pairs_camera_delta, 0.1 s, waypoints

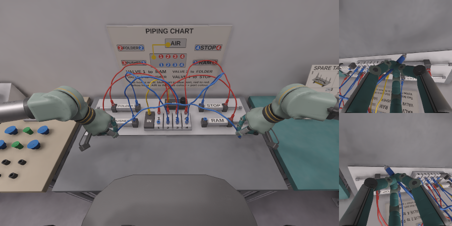R 286 73 588, -23 44 87, -90 -44 -2, 0, tips 0 -6 143, 7 0 148, -7 -1 148. L -225 77 588, 24 43 87, -91 40 5, 0, tips 0 4 143, 7 -1 147, -7 -2 147. Base. Head 0 50. Camera 671, 0 -64 -77

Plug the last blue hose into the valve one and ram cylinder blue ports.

R: position x=-4 y=+0 z=-1 rotation rx=+2.8 ry=-3.8 rz=+6.0 grip=+42 thumb thumb_x=+0 thumb_y=+20 thumb_z=-14 index index_x=-38 index_y=-18 index_z=-35 middle middle_x=+39 middle_y=-18 middle_z=-37 | L: position x=+17 y=+0 z=-1 rotation rx=+1.9 ry=+3.8 rz=-7.1 grip=+39 thumb thumb_x=+0 thumb_y=-20 thumb_z=-14 index index_x=-36 index_y=+17 index_z=-33 middle middle_x=+34 middle_y=+17 middle_z=-31 | base forward=+0 left=+0 turn_left=+0.0
